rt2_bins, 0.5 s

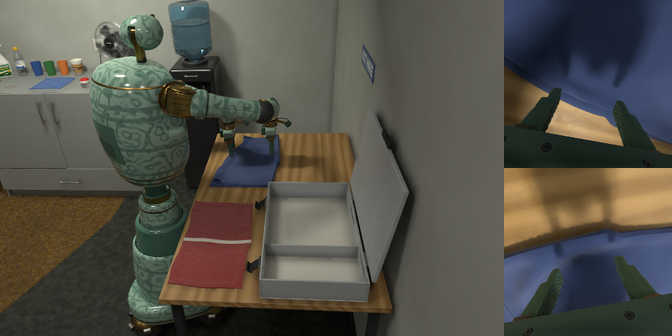R 536 -202 75, 1 -2 -100, -73 -68 0, 72. L 408 -55 63, 4 -3 -100, -73 -69 -1, 72. Base. Camera -675 -1416 997, 57 64 -52, 73 -68 -5

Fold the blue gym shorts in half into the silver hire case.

0 133 130 123 127 127 125 89 127 126 125 129 130 124 89 128 128 128
